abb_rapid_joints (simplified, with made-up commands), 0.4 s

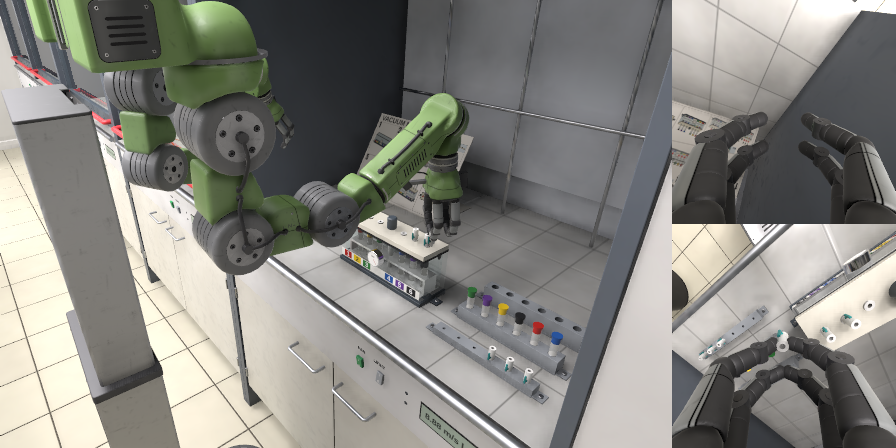R joints 2 -2 76 48 103 164 43, 539 -219 219, 5 -4 -100, 50 86 -1, 6, tips 18 -12 146, 18 10 146, -18 4 145, -18 -5 145. L joints 30 -4 64 76 122 145 32, 510 444 270, 37 21 -91, -50 86 0, 36, tips 19 26 147, 18 -26 147, -18 -26 147, -18 26 147. Torso joints 837. Base. Camera -160 -802 695, 52 72 -46, 81 -59 -1
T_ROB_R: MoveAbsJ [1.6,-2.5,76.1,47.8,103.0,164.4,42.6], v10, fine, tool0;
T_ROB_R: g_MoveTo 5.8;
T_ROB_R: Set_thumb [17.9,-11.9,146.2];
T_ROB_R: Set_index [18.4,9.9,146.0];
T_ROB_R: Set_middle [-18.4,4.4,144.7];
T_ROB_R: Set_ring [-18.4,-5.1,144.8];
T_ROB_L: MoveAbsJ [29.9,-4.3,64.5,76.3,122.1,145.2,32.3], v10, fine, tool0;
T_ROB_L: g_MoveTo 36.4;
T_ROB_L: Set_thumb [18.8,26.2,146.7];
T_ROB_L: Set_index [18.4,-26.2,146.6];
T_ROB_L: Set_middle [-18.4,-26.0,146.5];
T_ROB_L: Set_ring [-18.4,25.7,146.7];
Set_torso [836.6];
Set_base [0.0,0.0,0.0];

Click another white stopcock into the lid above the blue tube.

T_ROB_R: MoveAbsJ [-8.9,8.4,66.0,47.0,102.1,165.0,51.4], v300, fine, tool0;
T_ROB_R: g_MoveTo 0.0;
T_ROB_R: Set_thumb [18.0,14.2,131.5];
T_ROB_R: Set_index [18.4,-26.6,122.4];
T_ROB_R: Set_middle [-18.4,-27.5,122.8];
T_ROB_R: Set_ring [-18.4,26.8,122.9];
T_ROB_L: MoveAbsJ [30.0,-4.4,64.5,76.4,122.1,145.3,32.3], v10, fine, tool0;
T_ROB_L: g_MoveTo 36.5;
T_ROB_L: Set_middle [-18.4,-25.6,146.5];
T_ROB_L: Set_ring [-18.4,25.6,146.8];
